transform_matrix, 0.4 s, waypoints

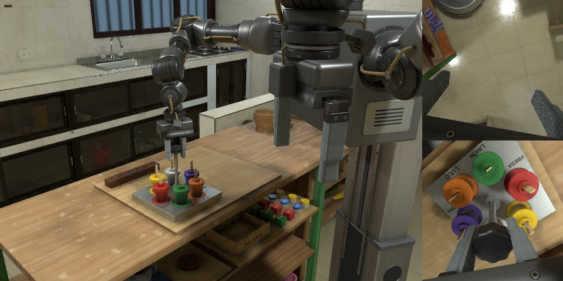R 401 -358 178, 0 -1 -100, 99 14 0, 39. L 381 424 490, 0 0 -100, 0 100 0, 110. Base. Camera 618 836 677, -26 -90 -35, -96 27 0
right matrix: -0.138 0.990 0.001 0.401 0.990 0.138 -0.007 -0.358 -0.007 0.000 -1.000 0.178; gripper: 0.039
left matrix: -1.000 0.000 -0.001 0.381 0.000 1.000 -0.001 0.424 0.001 -0.001 -1.000 0.490; gripper: 0.110
base: 0.000 0.000 0.000

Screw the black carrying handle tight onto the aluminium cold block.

right matrix: -0.138 0.990 -0.003 0.402 0.990 0.138 0.001 -0.360 0.001 -0.003 -1.000 0.172; gripper: 0.029
left matrix: -1.000 0.000 -0.001 0.381 0.000 1.000 0.000 0.423 0.001 0.000 -1.000 0.490
